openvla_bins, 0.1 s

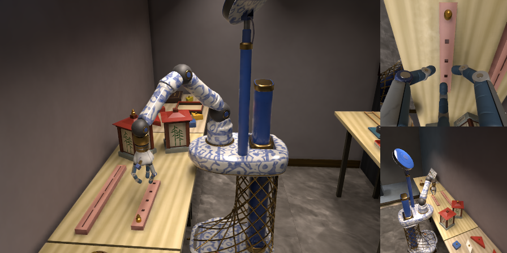R -200 238 1431, 4 92 39, -81 -20 56, 38, tips 0 -27 147, 23 13 147, -24 13 147. Base. Camera 920, -3 -92 -39

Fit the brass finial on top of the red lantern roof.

125 140 114 128 128 128 69 128 128 128 128 128 128 128 128 128 128 128 128
